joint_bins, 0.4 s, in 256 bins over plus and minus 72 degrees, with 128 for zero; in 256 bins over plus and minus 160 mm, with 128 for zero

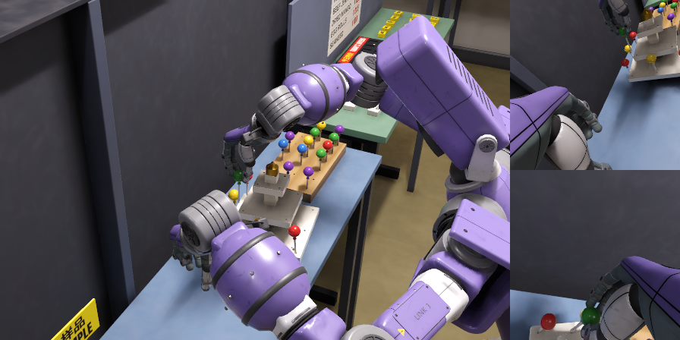R joints 144 5 -88 82 72 -102 97, 570 54 215, 0 0 -100, 91 -42 0, 19, tips 15 29 124, 24 64 125, 6 63 125, -10 43 56. L joints 142 81 -83 98 109 -79 -20, 489 360 216, 0 0 -100, -77 64 0, 42, tips 15 -18 124, 24 -75 126, 6 -75 126, -10 -41 66. Torso joints 300. Camera 50 1063 980, 36 -75 -55, -90 -44 2

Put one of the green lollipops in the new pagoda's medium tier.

128 129 125 133 130 129 133 12 128 128 128 128 128 128 128 128 128 128 128 128 128 128 128 128 128 128 128 112 128 128 128 128 128 128 128 128 128 128 128 128 129
